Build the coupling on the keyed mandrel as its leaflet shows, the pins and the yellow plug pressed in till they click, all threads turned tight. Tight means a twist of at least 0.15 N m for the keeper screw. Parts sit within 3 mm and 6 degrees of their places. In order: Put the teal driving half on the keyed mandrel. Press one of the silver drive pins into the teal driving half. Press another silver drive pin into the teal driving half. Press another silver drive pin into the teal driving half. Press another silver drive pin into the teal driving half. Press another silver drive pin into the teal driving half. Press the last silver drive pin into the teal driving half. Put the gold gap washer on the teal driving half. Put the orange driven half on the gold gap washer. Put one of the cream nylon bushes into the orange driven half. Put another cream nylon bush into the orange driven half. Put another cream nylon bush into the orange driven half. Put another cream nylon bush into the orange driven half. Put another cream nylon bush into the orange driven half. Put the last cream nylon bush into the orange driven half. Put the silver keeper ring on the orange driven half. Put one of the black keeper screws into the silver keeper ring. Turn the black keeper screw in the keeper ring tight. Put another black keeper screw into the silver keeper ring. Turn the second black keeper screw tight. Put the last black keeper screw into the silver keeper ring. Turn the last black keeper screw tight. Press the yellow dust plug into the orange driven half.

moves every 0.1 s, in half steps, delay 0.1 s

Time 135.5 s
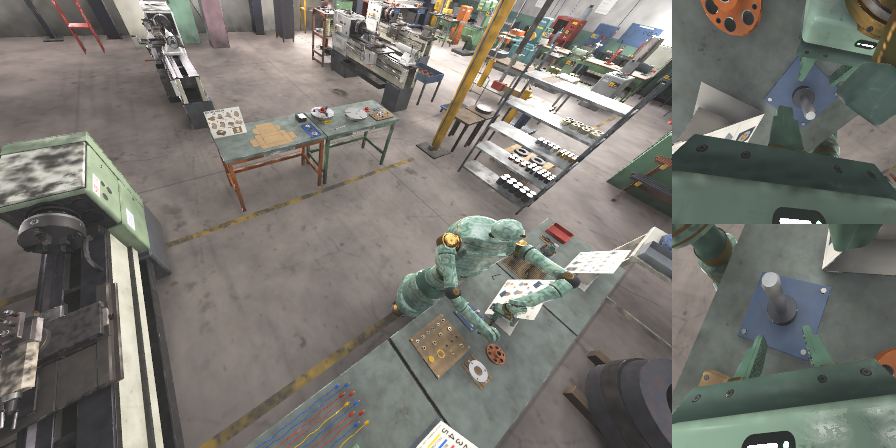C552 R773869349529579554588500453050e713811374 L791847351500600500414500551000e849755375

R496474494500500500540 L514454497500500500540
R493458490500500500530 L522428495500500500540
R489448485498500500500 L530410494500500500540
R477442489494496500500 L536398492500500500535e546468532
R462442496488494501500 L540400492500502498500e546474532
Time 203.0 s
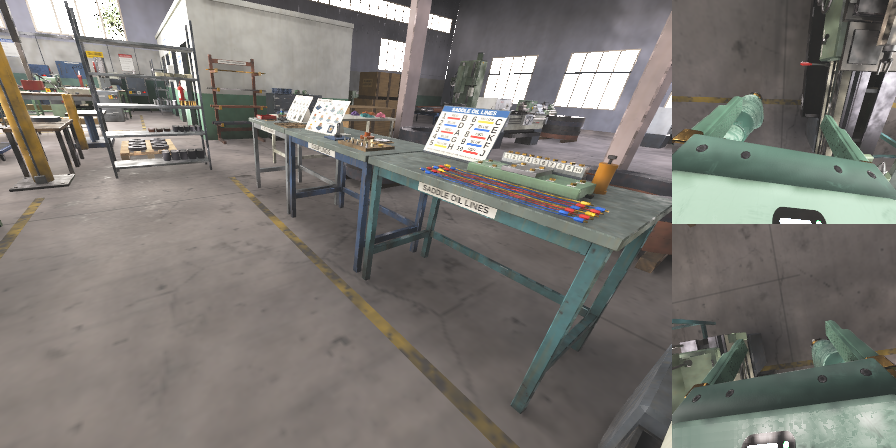C526 R942435232535591524557500418110e988384194 L745436114487599495461499592110e773397049

B499445500
B499446500
B499447500
B499448500
B499449500
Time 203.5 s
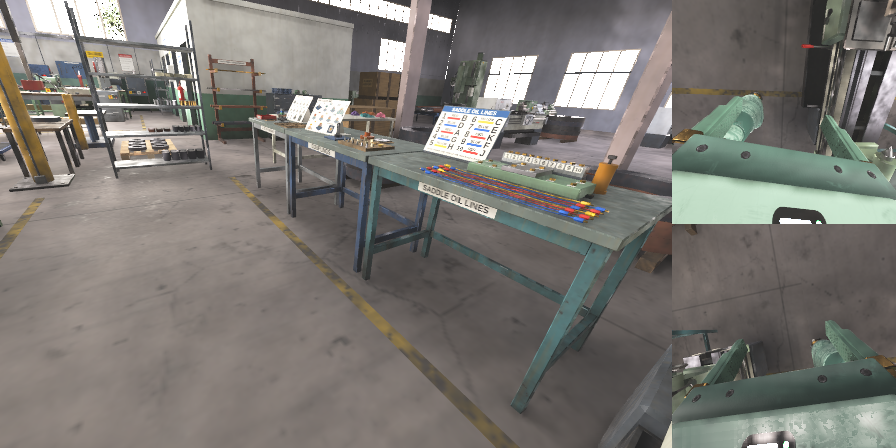C526 R966435248535591524557500418110e999384210 L769436130487599495462499592110e798397065

B499450500
B499450500
B499452500
B499453500
B499454499
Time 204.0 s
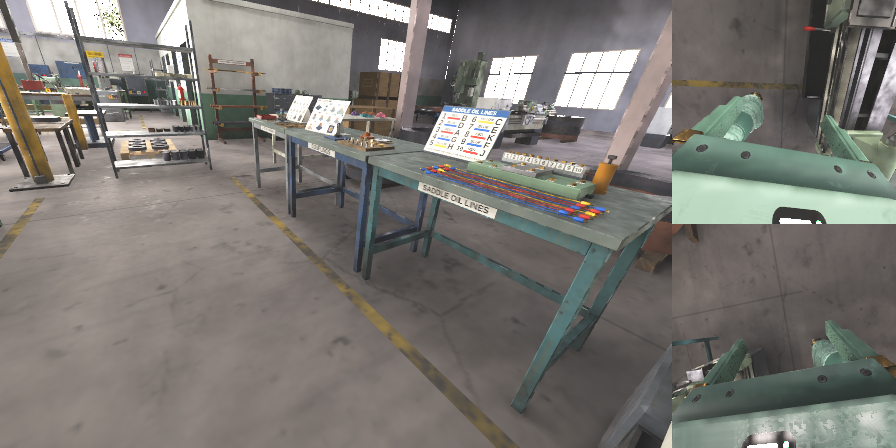C526 R989435263535591524557500418110e999384225 L792435145486599495462499592110e820397080

B499455499
B499456500
B499457500
B499459500
B499461500
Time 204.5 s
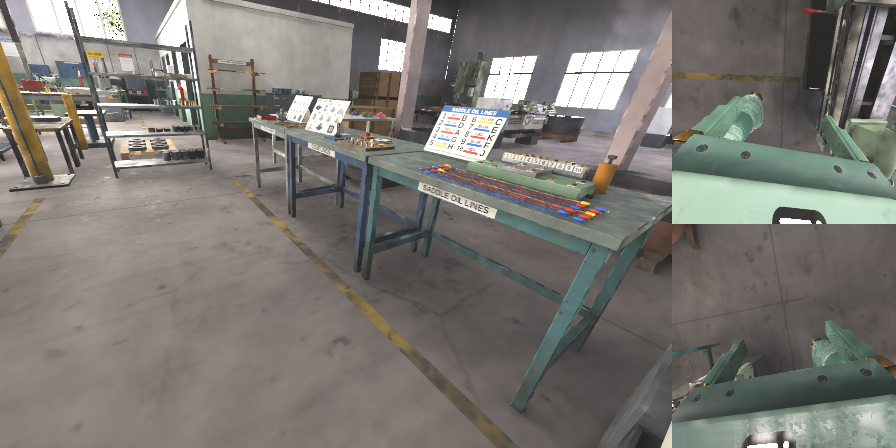C526 R999435277535591524557500418110e999384240 L813436160486599495462499592110e844397096

B500462500
B500463500
B499464500
B499466500
B499468500
